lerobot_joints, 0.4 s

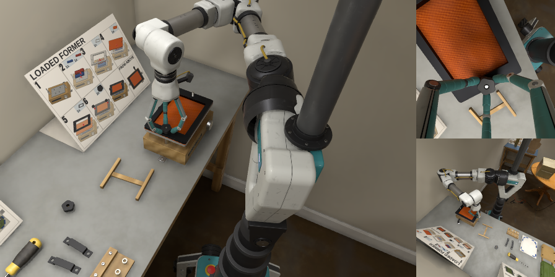R joints 72 83 -68 135 -90 93 131, 302 -283 130, 0 1 -100, -19 98 1, 29, tips 0 -19 199, 20 9 199, -17 12 199. Torso joints 350. Base. Camera 186 442 930, -2 -66 -75, -99 -7 9
{"j1.pos": 72.1, "j2.pos": 83.3, "j3.pos": -68.2, "j4.pos": 135.4, "j5.pos": -90.2, "j6.pos": 92.6, "j7.pos": 130.9, "grip.pos": 17, "thumb_x.pos": 0.0, "thumb_y.pos": -19.4, "thumb_z.pos": 199.0, "index_x.pos": 20.3, "index_y.pos": 9.5, "index_z.pos": 199.3, "middle_x.pos": -16.8, "middle_y.pos": 12.1, "middle_z.pos": 199.0, "t1.pos": 350.2, "forward.pos": 0.0, "left.pos": 0.0, "turn_left.pos": 0.0}

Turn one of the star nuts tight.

{"j1.pos": 71.4, "j2.pos": 83.7, "j3.pos": -67.3, "j4.pos": 135.6, "j5.pos": -89.9, "j6.pos": 92.6, "j7.pos": 153.2, "grip.pos": 8, "thumb_x.pos": -1.0, "thumb_y.pos": 1.6, "thumb_z.pos": 192.0, "index_x.pos": -9.3, "index_y.pos": -1.7, "index_z.pos": 188.3, "middle_x.pos": 7.2, "middle_y.pos": -10.9, "middle_z.pos": 187.0, "t1.pos": 350.3, "forward.pos": 0.0, "left.pos": 0.0, "turn_left.pos": 0.0}
